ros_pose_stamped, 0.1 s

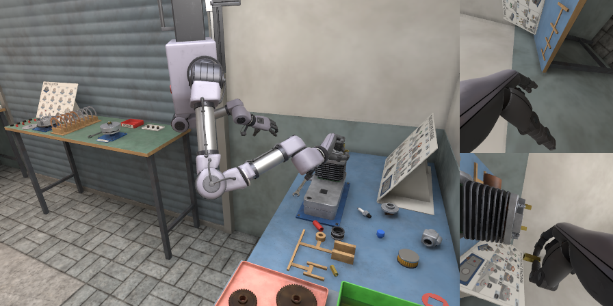R 535 -268 229, 96 -1 -27, 11 93 36, 2, tips 15 33 108, 22 55 110, 5 44 63, -12 42 56, -28 39 51. L 344 282 110, 24 63 -74, -96 26 -8, 96, tips 15 12 123, 26 -105 124, 5 -106 125, -16 -106 122, -40 -102 103. Base. Camera 20 -1217 707, 8 91 -42, 99 -11 -6
right_pose: {position: {x: 0.5352, y: -0.2683, z: 0.2291}, orientation: {x: 0.155, y: 0.781, z: 0.112, w: 0.595}}
right_gripper: {position: 0.0016}
right_thumb: {thumb_x: 0.0150, thumb_y: 0.0332, thumb_z: 0.1079}
right_index: {index_x: 0.0216, index_y: 0.0554, index_z: 0.1095}
right_middle: {middle_x: 0.0050, middle_y: 0.0444, middle_z: 0.0630}
right_ring: {ring_x: -0.0117, ring_y: 0.0423, ring_z: 0.0561}
right_little: {little_x: -0.0276, little_y: 0.0394, little_z: 0.0513}
left_pose: {position: {x: 0.3443, y: 0.2816, z: 0.1101}, orientation: {x: -0.578, y: 0.731, z: 0.188, w: 0.311}}
left_gripper: {position: 0.0960}
left_thumb: {thumb_x: 0.0150, thumb_y: 0.0120, thumb_z: 0.1231}
left_index: {index_x: 0.0259, index_y: -0.1054, index_z: 0.1244}
left_middle: {middle_x: 0.0050, middle_y: -0.1062, middle_z: 0.1253}
left_ring: {ring_x: -0.0161, ring_y: -0.1063, ring_z: 0.1217}
left_little: {little_x: -0.0397, little_y: -0.1020, little_z: 0.1032}
base: {forward: 0.0000, left: 0.0000, turn_left: 0.000}

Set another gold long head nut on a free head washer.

right_pose: {position: {x: 0.5391, y: -0.2404, z: 0.2432}, orientation: {x: 0.126, y: 0.742, z: 0.109, w: 0.649}}
right_gripper: {position: 0.0000}
right_thumb: {thumb_x: 0.0169, thumb_y: 0.0410, thumb_z: 0.1046}
right_index: {index_x: 0.0206, index_y: 0.0475, index_z: 0.1049}
right_middle: {middle_x: 0.0050, middle_y: 0.0444, middle_z: 0.0629}
right_ring: {ring_x: -0.0116, ring_y: 0.0421, ring_z: 0.0564}
right_little: {little_x: -0.0274, little_y: 0.0395, little_z: 0.0512}
left_pose: {position: {x: 0.3444, y: 0.2817, z: 0.1100}, orientation: {x: -0.578, y: 0.731, z: 0.187, w: 0.310}}
base: {forward: -0.0001, left: 0.0001, turn_left: 0.000}
